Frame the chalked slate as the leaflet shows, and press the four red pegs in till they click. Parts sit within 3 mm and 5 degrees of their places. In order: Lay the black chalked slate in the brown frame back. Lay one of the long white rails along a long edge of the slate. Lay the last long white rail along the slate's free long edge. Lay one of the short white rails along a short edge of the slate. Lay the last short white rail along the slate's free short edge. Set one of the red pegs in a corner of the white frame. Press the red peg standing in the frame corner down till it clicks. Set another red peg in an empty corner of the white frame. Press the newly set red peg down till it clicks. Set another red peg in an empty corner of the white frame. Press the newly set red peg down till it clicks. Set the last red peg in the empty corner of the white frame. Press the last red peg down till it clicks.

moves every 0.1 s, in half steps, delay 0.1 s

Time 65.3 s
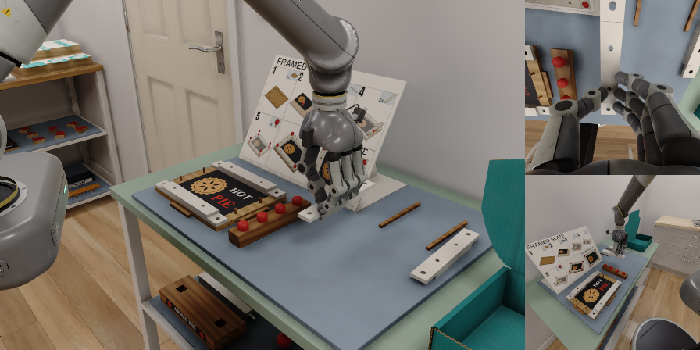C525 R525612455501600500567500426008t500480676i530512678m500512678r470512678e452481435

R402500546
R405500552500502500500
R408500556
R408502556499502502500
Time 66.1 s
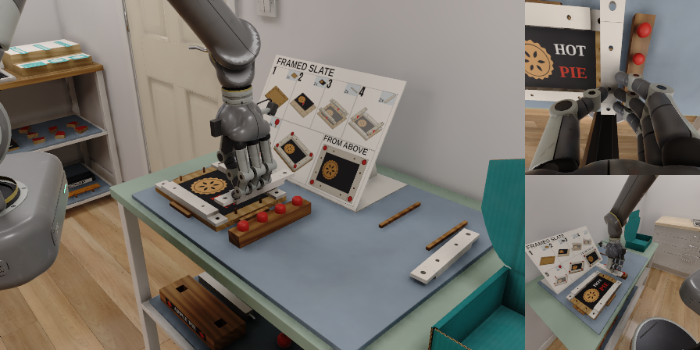C525 R484614477501600500565499424008t500480676i530512678m500512678r470512678e428472441

R480534512
R494524503
R500512500
hold
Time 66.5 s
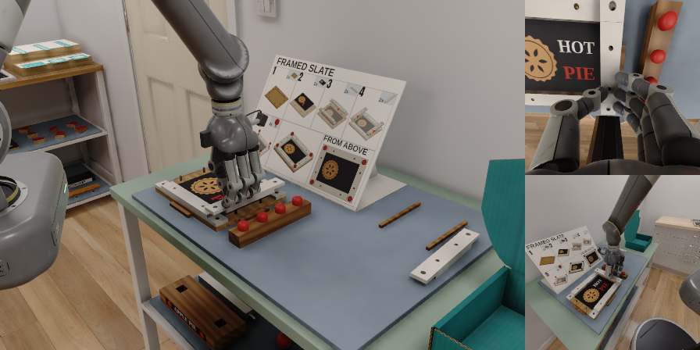C525 R481621479501600500565499424008t500480676i530512678m500512678r470512678e428475446

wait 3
R502502501
R502504501497500501500
R503508499
R503508499
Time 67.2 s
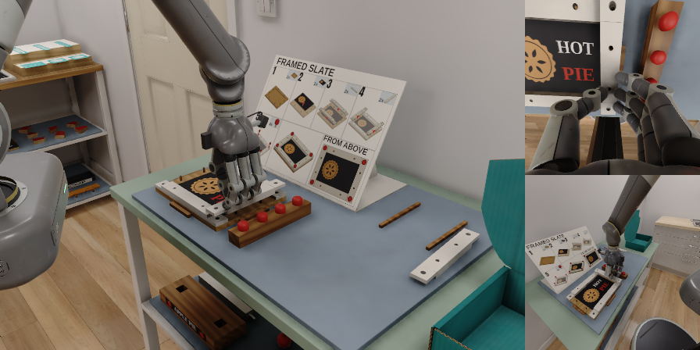C525 R481622479500600499565499424008t500480676i530512678m500512678r470512678e429475447

R501506498
R501504498
R502502496
R504504497
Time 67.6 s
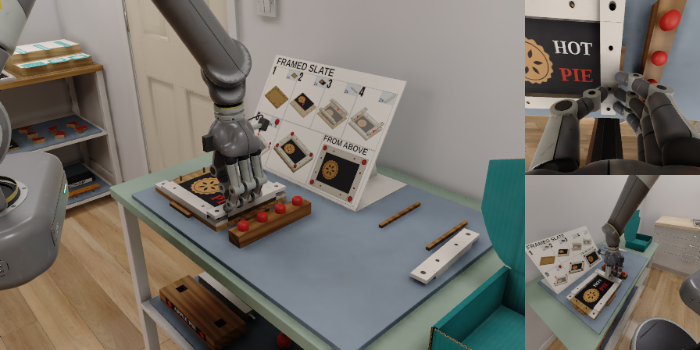C525 R481623479500600499565499424008t500480676i530512678m500512678r470512678e429476447

R502508496
R501510498
R501512498
R501514498
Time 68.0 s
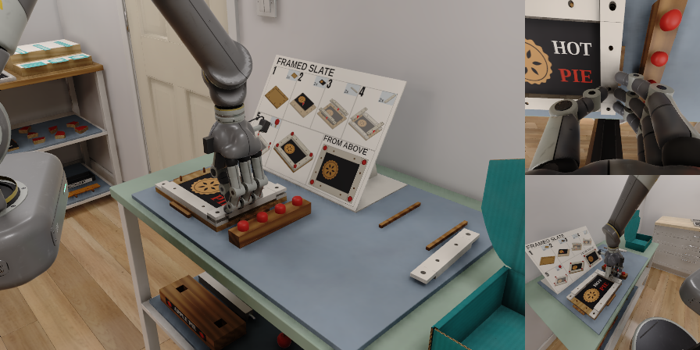C525 R481624479500600499565499424008t500480676i530512678m500512678r470512678e430477448

R500500500
hold
hold
hold
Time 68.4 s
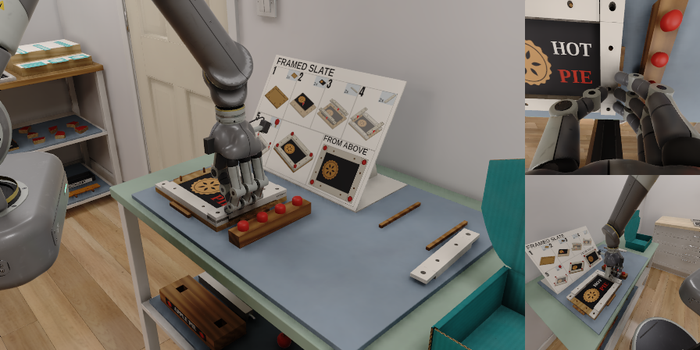C525 R482624479500600499565499424008t500480676i530512678m500512678r470512678e430477448

hold
hold
R499498497
R499494497
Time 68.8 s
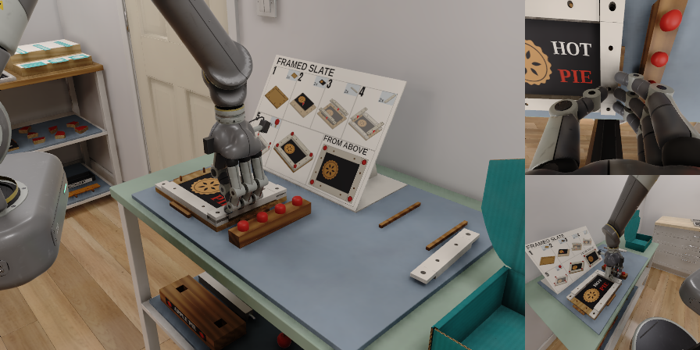C525 R482624479500600499565499424008t500480676i530512678m500512678r470512678e430477448

R501492498
R504492500
R506496501
R506500501
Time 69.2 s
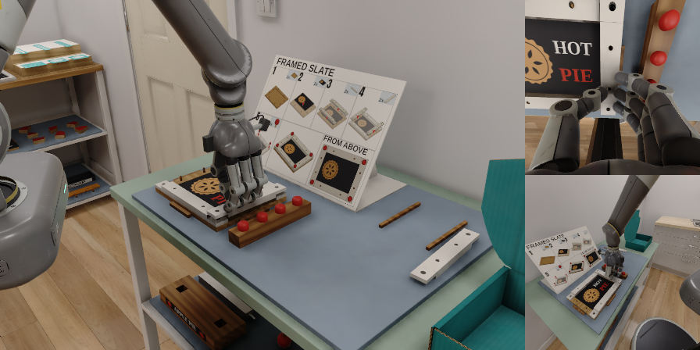C525 R481623479500600499565499424008t500480676i530512678m500512678r470512678e430476447

R505504498
R505508498501502498500
R504512497
R504514497
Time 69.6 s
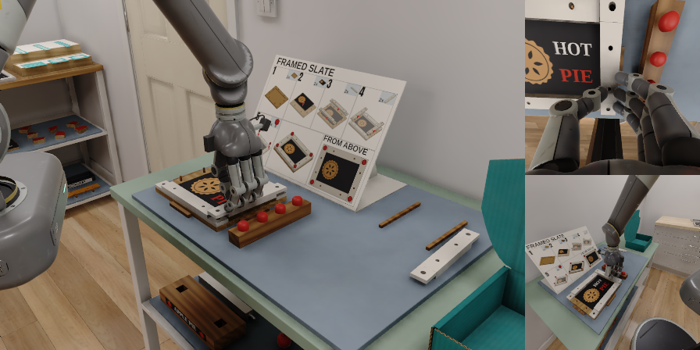C525 R482623479500600499564499423008t500480676i530512678m500512678r470512678e430477447

R505512498
R505510498
hold
hold
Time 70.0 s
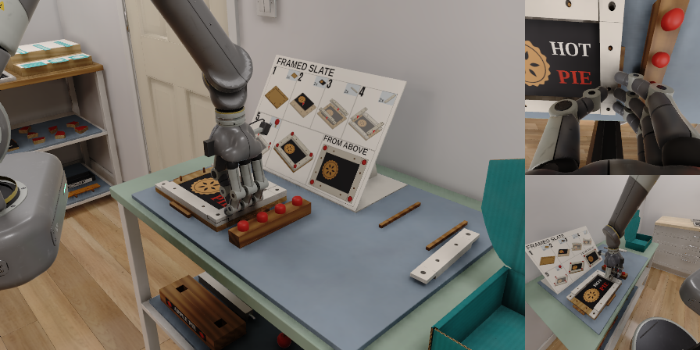C525 R482625479500600500564500423008t500480676i530511678m500512678r470512678e431477448

hold
R500500500500500500500
hold
hold
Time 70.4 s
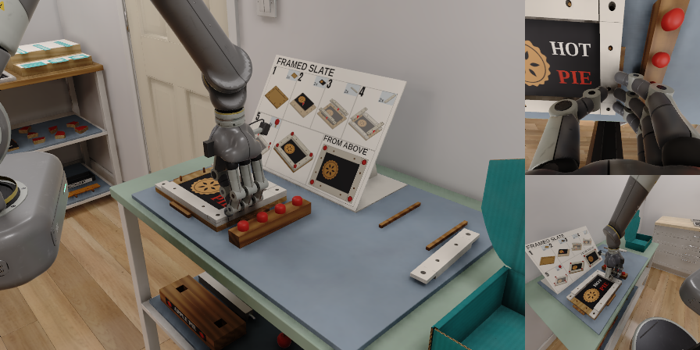C525 R482626479501600500564500424008t500480676i530511678m500512678r470512678e431477448

hold
R500500500500500500500
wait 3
Rr500486494
Rt500523490i500490495m500490495r500490495
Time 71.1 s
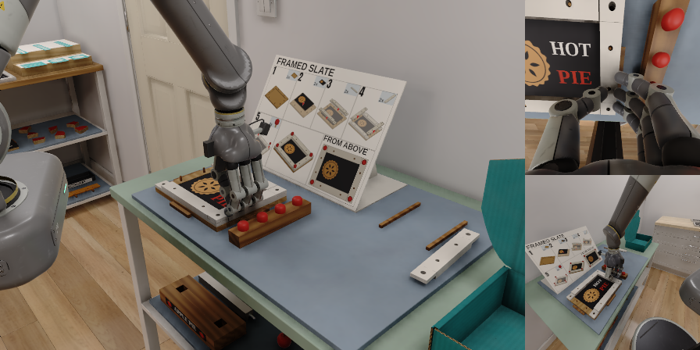C525 R482626479501600500564500424008t500480676i530512678m500512678r470512678e431477448

Rt500510496i500499498m500499498r500499498
Rt500500499i500506500m500506500r500506500
Rt500498500i500507500m500507500r500507500
Ri500507501m500507501r500507501
R501498498i500503500m500503500r500503500
R503482499498502499500t500500501
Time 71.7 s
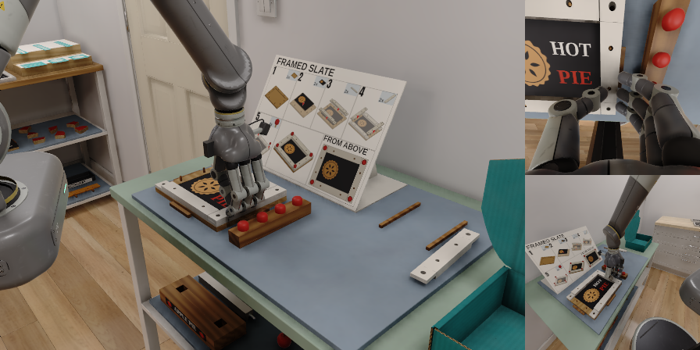C525 R482626479501600500564500424015t500479676i530518678m500518678r470518678e431477448

R505464498
R520464492t500501500
R537476485
R558488479499498502500
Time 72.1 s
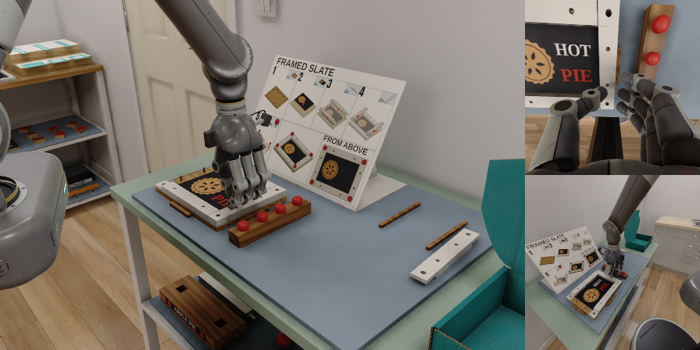C525 R484620478501600500564499423016t500479676i530519678m500519678r470519678e429475445

R576494472
R588496465
R595498461500498500500
R596500462
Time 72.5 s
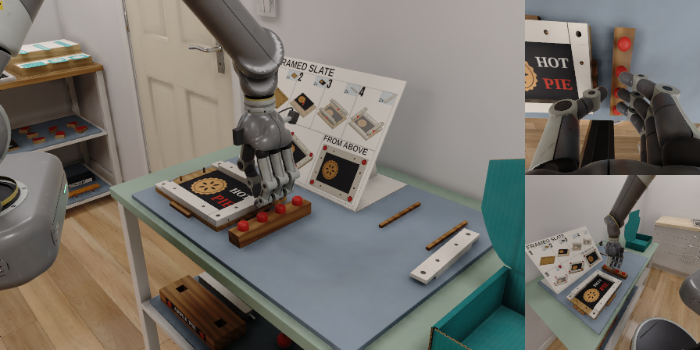C525 R499618472500600499565499424016t500480676i530519678m500519678r470519678e437477443

R596500462
R596500462
R596500462501498498500
R596500462
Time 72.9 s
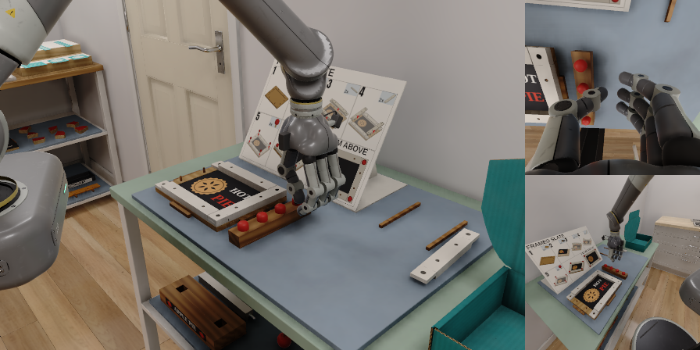C525 R523618463500600499565499424016t500480676i530519678m500519678r470519678e453485440

R596500462
R596500462500498500500
R596500462
R596500462501498498500
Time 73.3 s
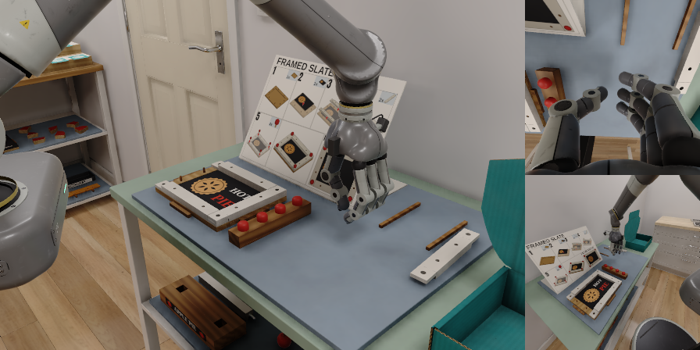C525 R542618456500600499566499425016t500480676i530519678m500519678r470519678e463493437

R596500462
R598500463
R595502464501498498500
R590504466
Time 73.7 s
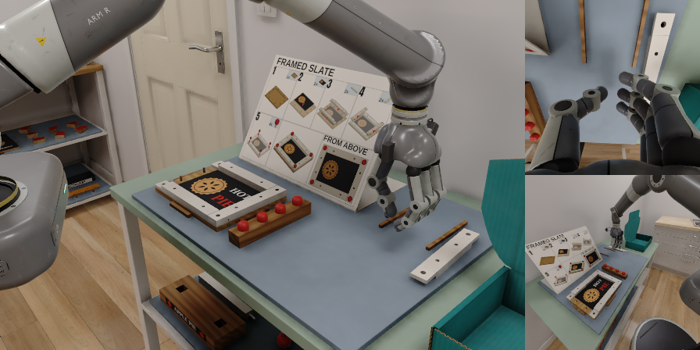C525 R563618447500600499567500426016t500480676i530519678m500519678r470519678e476506432

R582506468
R567512474
R552516482501498498500
R531522489
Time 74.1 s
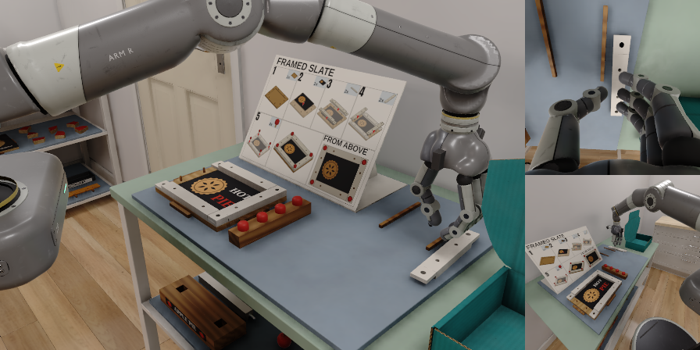C525 R581619440500600499568500427016t500480676i530519678m500519678r470519678e487525425

R512530495
R502522501
R499508502
hold
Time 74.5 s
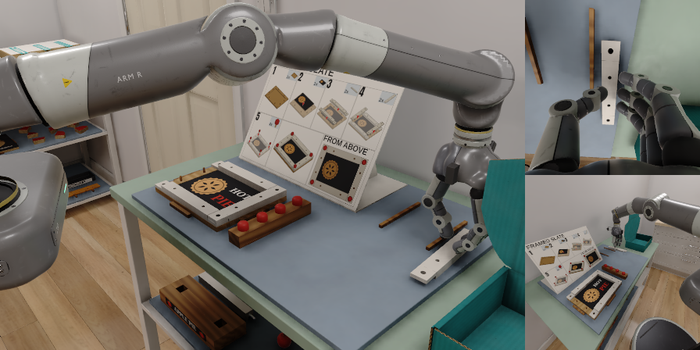C525 R585624439500600500569500427016t500480676i530519678m500519678r470519678e490534422

hold
R502506501
R501516503
R499520502
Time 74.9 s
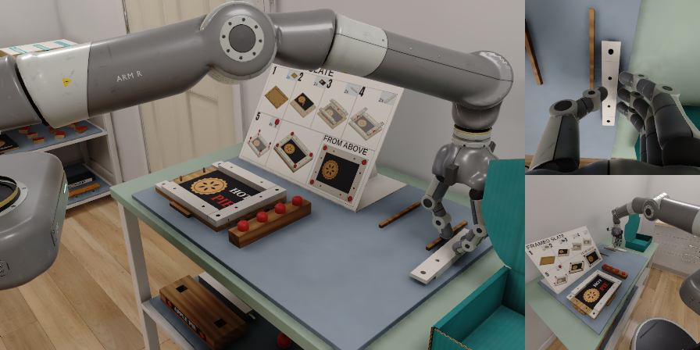C525 R585625439500600500568500427016t500480676i530519678m500519678r470519678e490535422

R500520500
R500514500
R500510500
Rt500499500
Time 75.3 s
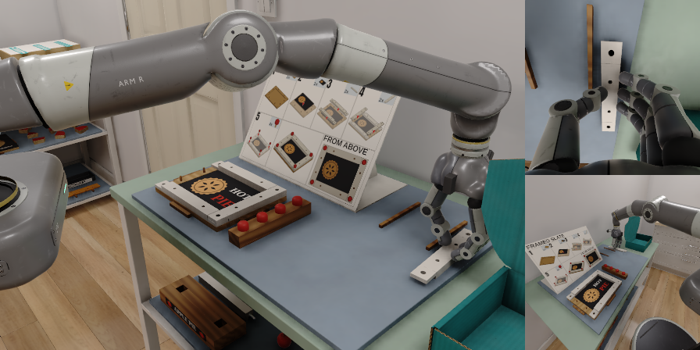C525 R585629439500600500568500427015t500480676i530519678m500519678r470519678e490536422

hold
Rt500503500i500496500m500496500r500497500
Rr500496500
Rt500504500i500496500m500496500
R501506498498498499500t500504500i500496500m500495500r500496500
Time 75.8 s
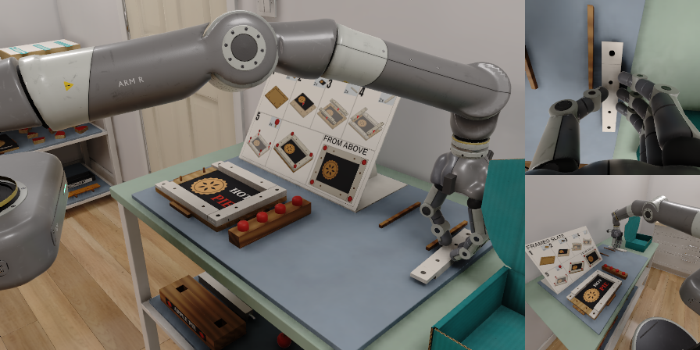C525 R585629440500600500568500427011t500481675i530516678m500516678r470517678e490536422

Rt500501500i500496500r500496500
R501506498t500499500i500499500m500495500r500496500
Rt500504498i500498499m500497499r500499499
Rt500515494i500493497m500493497r500494497
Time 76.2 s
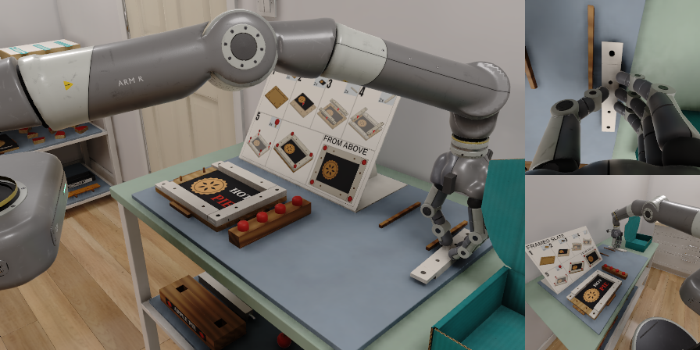C525 R585629439501600500569499428009t500481676i530514678m500513678r470514678e490536422

Rt500525489i500488495m500488495r500489495
Rt500528486i500486494m500486493r500487494
R500506500500500500500
hold
Rm500486494
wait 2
R500486500
R498466499
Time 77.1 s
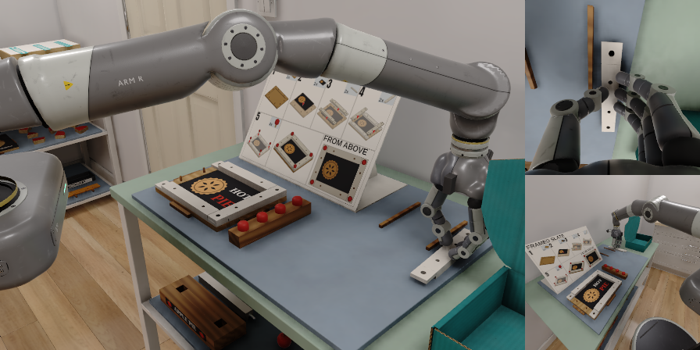C525 R585629439501600500569499428008t500482676i530513678m500513678r470514678e490536422

R488442505
R473434513
R449440528500502500500
R429456537
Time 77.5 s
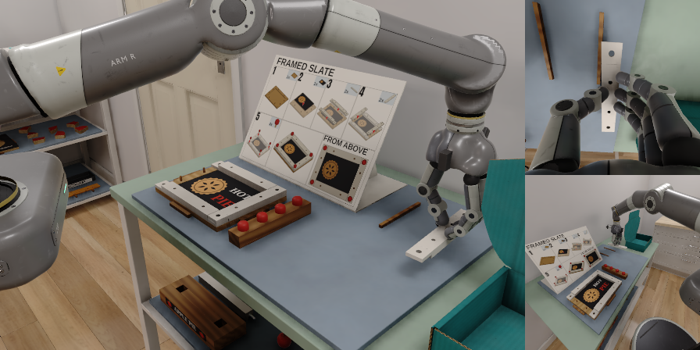C525 R581617441501600500569499427008t500482676i530513678m500513678r470514678e487525424

R413472545
R405484548
R403494549499502502500
R404498550
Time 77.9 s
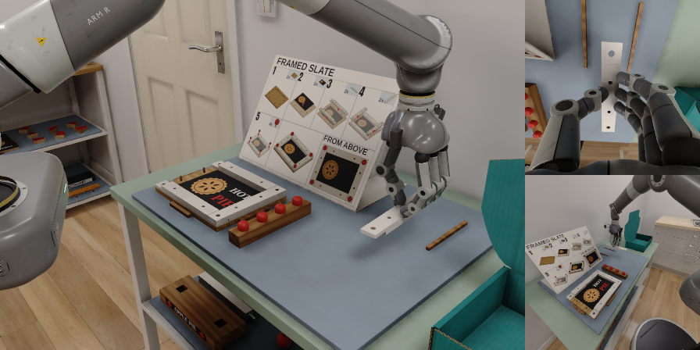C525 R562612451502600500568499427008t500482676i530513678m500513678r470514678e474504432

R404500550
R404500551
R403498549
R403498549499502502500
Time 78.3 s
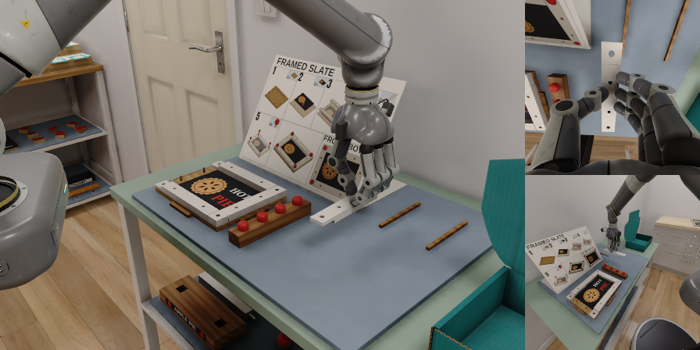C525 R538612464502600500568499426008t500482676i530513678m500513678r470514678e457489439

R405500552
R406500555
R410500557
R411498559500502500500
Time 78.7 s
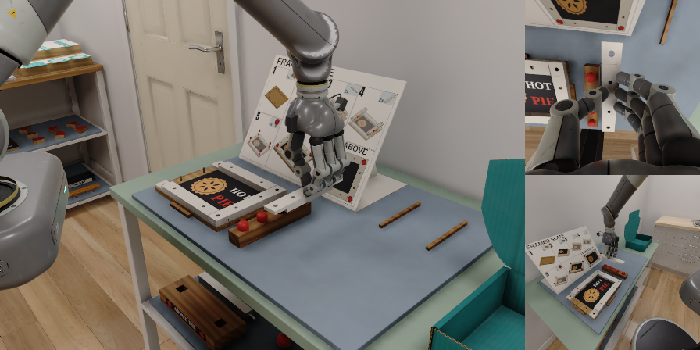C525 R519612474501600500567499426008t500482676i530513678m500513678r470514678e448483443

R413500563
R416500567
R416500571
R419498573499502502500
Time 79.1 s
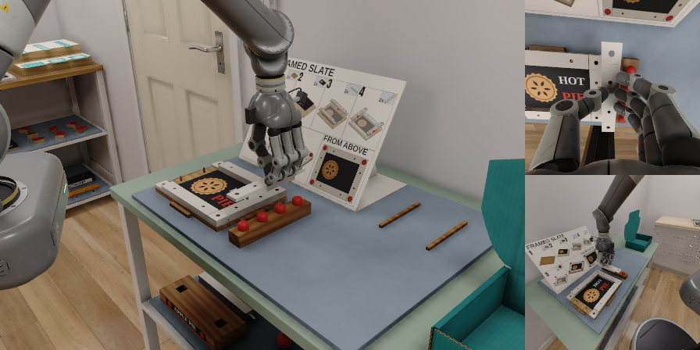C525 R500612489502600500566499425008t500482676i530513678m500513678r470514678e436480447

R421500574
R423500575
R422500577
R422500577502500501500
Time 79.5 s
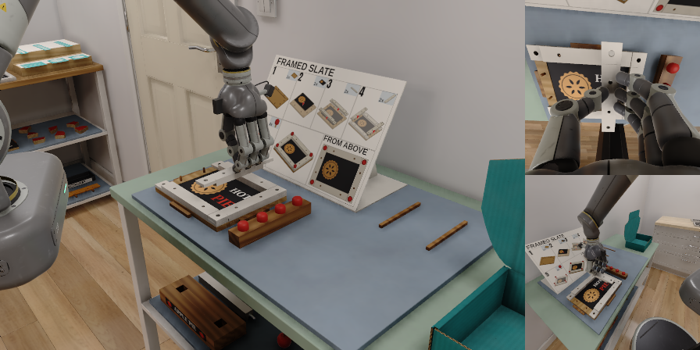C525 R483612505501600499565499424008t500482676i530513678m500513678r470514678e427480453

R423502575502502501500
R425502576
R426508572
R431516568
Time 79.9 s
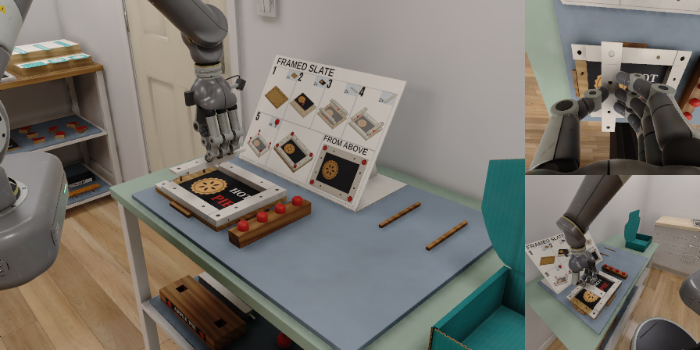C525 R466612522501600500565499424008t500482676i530513678m500513678r470514678e418483460

R446526553500502500500
R464534535
R483532516
R495524504
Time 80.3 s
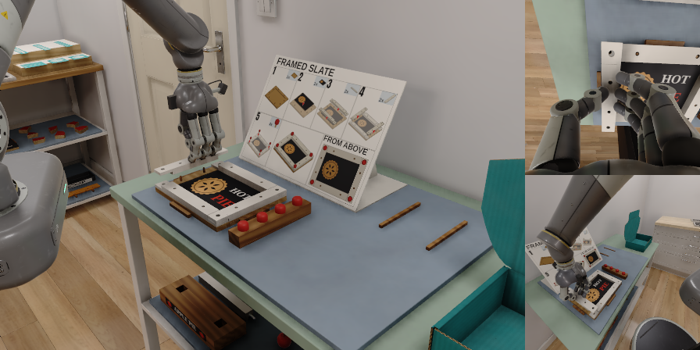C525 R455619532501600499564498423008t500482676i530513678m500513678r470514678e412490467

R500514500
hold
hold
hold
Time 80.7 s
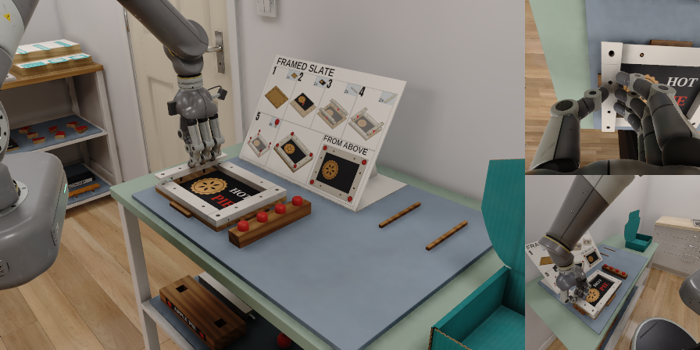C525 R455621533501600499564499423008t500482676i530513678m500513678r470514678e413491468

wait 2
R498500499
R499502497
R499506497
R500510500
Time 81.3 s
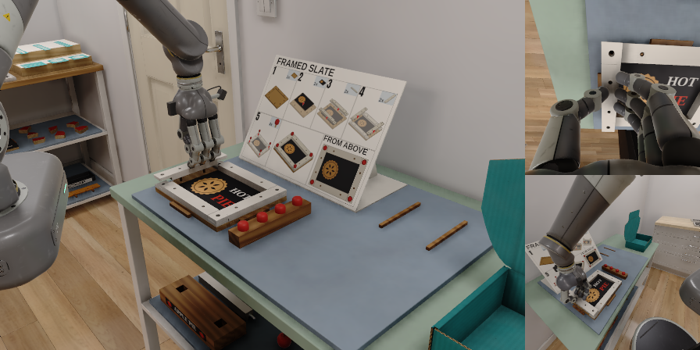C525 R455622532501600500564499423008t500482676i530513678m500513678r470514678e413490468

R500508500
R499504502
R499502502
R496502503
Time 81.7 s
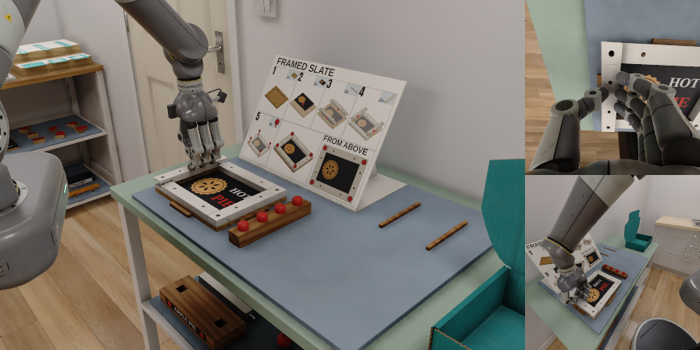C525 R455623532501600499564499423008t500482676i530514678m500513678r470514678e413492469

R496506503
R498510504
R499512502
R497512501
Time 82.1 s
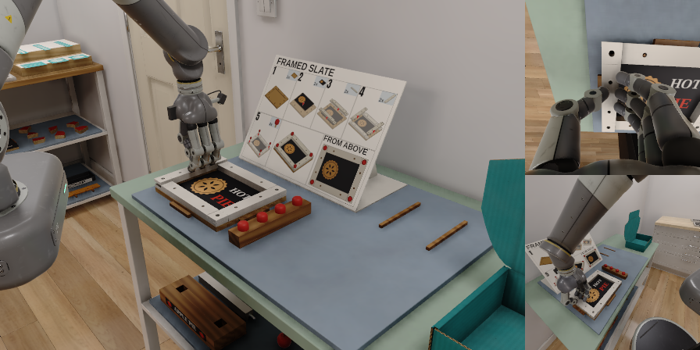C525 R455625533501600499564499423008t500482676i530514678m500514678r470514678e413493469

R497508501
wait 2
R499502502t500526487i500486494m500486494r500487495
Rt500518492i500492496m500492496r500492497
Rt500505498i500500499m500500499r500500499
Rt500497500i500505500m500505500r500505500
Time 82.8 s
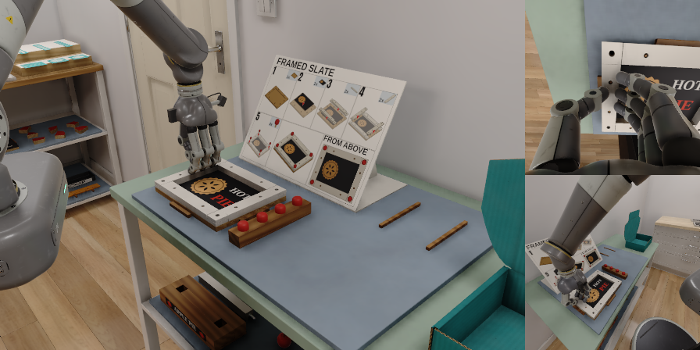C525 R455626533501600499564499423008t500482676i530514678m500514678r470514678e413493470

Rt500496500i500505500m500505500r500505500
Rt500495501i500505500m500505500
R501494498t500495501i500502500m500503500
R499478497t500496501m500501500
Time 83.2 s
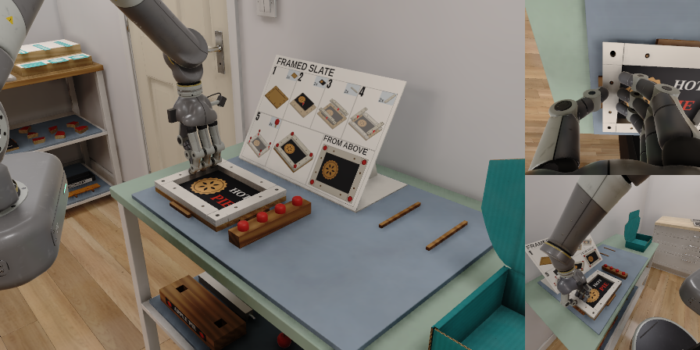C525 R455626533501600500564499423016t500480675i530519678m500519678r470519678e413493470

R501466498t500498500
R500476500t500501500m500499500
hold
hold
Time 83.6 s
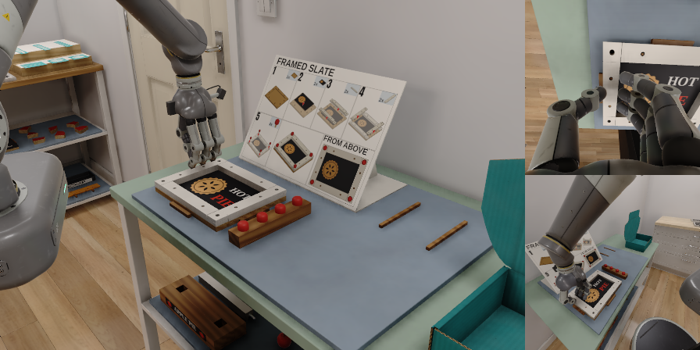C525 R455621533501600500564499423019t500478676i530520678m500520678r470519678e412490468

hold
Rt500499501i500502501m500501501r500502501
Rt500486505i500517504m500514504r500517504
Rt500463508i500547505m500538507r500547505
Rt500444503i500577494m500553502r500577494
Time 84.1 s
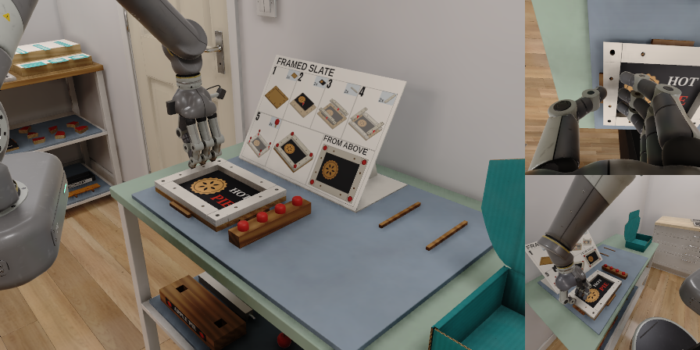C525 R455621533501600500564499423023t500476677i530524679m500522680r470524679e412491468

Rt500440495i500584476m500553496r500585476
Rt500459492i500559475m500538493
hold
Rt500491497i500511492r500511491
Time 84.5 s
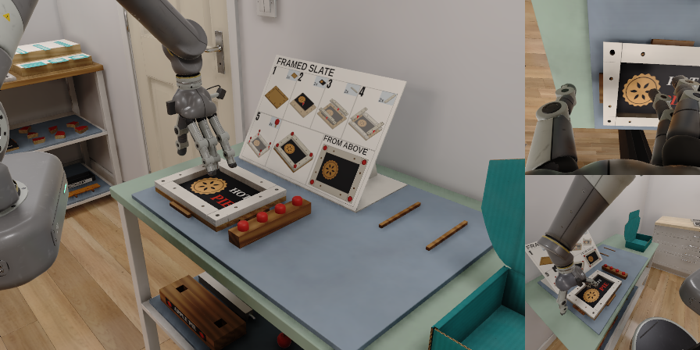C525 R455621533501600500564499423150t500413678i530618662m500586680r470618663e412491468

Ri500504496
R502498496500494500500t500504499m500495499
R503492490500480500500t500512500i500501499m500488500
R508488480500466500500m500489500
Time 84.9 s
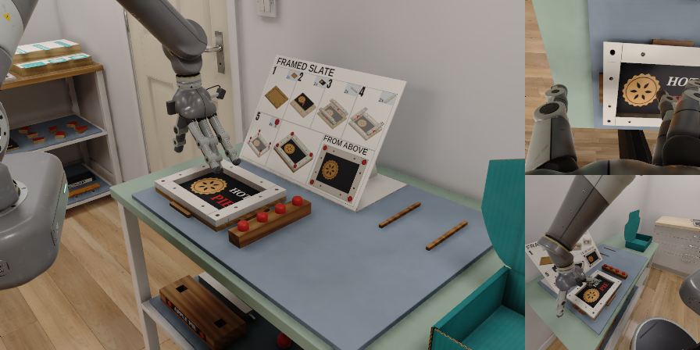C525 R455621533501600499565499424152t500409677i530621660m500589678r470624657e412490468

R517486464500448500500t500509499m500489500
R521488450500434500500t500507499m500489500
R524490440500428500500t500507499m500489499
R527492435500426500500t500507500m500489500
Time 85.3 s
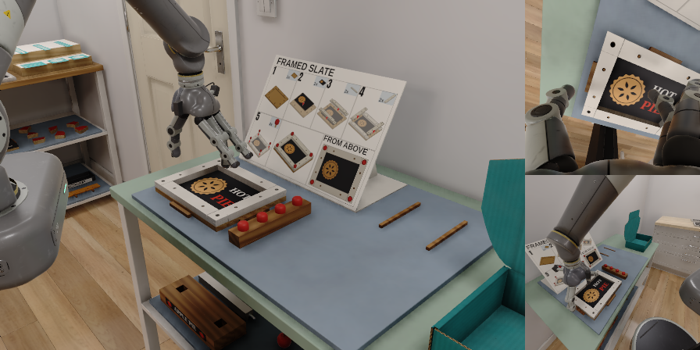C525 R458618524501600500592499461125t500423676i530622659m500571678r470625657e419483459

R528494433498424499500t500507500m500488500
R528494433498424499500t500507500m500487500
R528496433500426500500t500508500m500488500
R529496432500426500500t500509500m500488500
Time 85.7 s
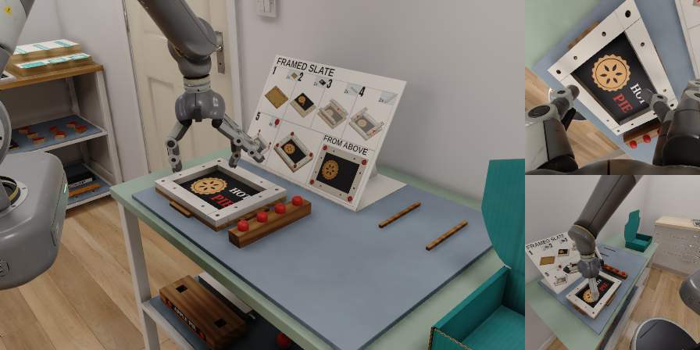C525 R464617511502600501599498511105t500430676i530623659m500559678r470625657e425478451

R530496430498426499500t500509500m500488500
R528496433498426499500t500509500m500488500
R527496435500428500500t500510500m500488500
R529496436499430502500t500510500m500488500
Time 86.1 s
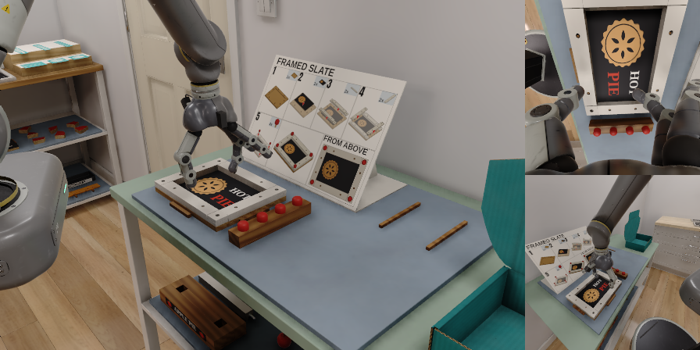C525 R471616495502600502572497569079t500440676i530623659m500542678r470625657e435472437

R528496438499432502500t500510500m500488500
R524498440500436500500t500511500m500489500
R523498447500440500500t500511500m500495500
R521498450500444500500t500512500m500496500
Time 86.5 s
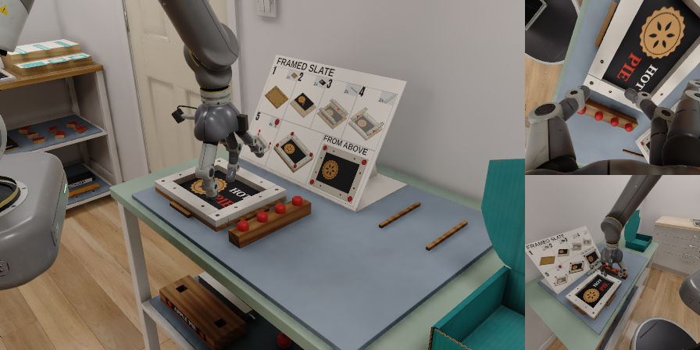C525 R476616483501600503535497594057t500450676i530623659m500530678r470625657e440470429

R519500454500450500500t500512500
R518498460500454500500t500513500m500499500
R516498465499460502500t500502499m500498499
R513500471499464502500t500508497i500500499m500487496r500497503
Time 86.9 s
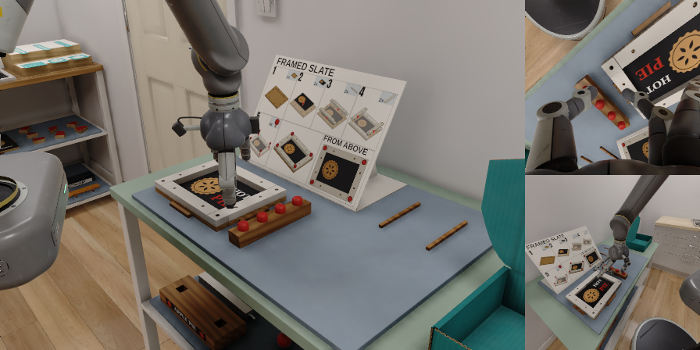C525 R480615472500600504495496600040t500463676i530623659m500527678r470625657e444469420

R512502472500468500500t500506499i500502498m500501500r500501500
R510500476500472500500t500508498i500501499m500493498r500498502
R508500480500476500500t500498501i500504496m500507502r500500499
R507500481500478500500t500501501i500505496
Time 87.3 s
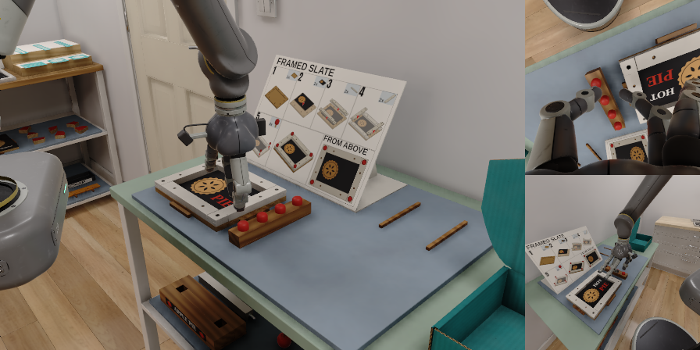C525 R483615466498600503468496595026t500471675i530620661m500521676r470623658e447469414

R507502483500480500500r500503497
R506502485500482500500
R505502487500484500500r500505496
R506500489500484500500r500505496
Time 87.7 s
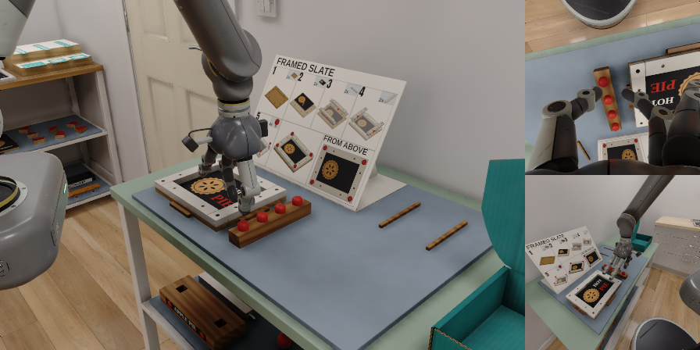C525 R484615463498600503455496589032t500471676i530623659m500526678r470621660e448469412

R505500491500486500500r500503497
R505502491500488500500
R502504492500488500500
R502502492500488500500r500503497
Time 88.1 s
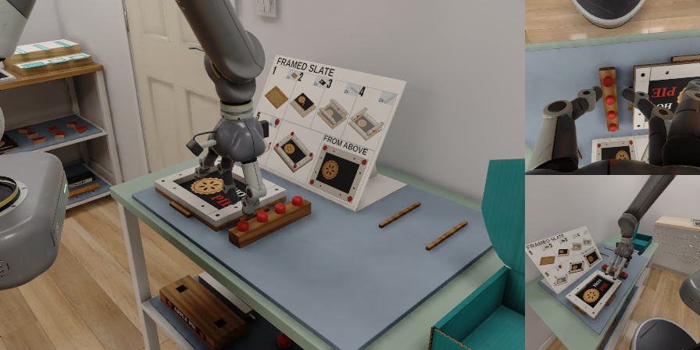C525 R485616461498600503445496584032t500471676i530623659m500527678r470623659e449469410

R503502495500490500500
R503502495500492500500
R502504496500492500500
R501506498500492500500
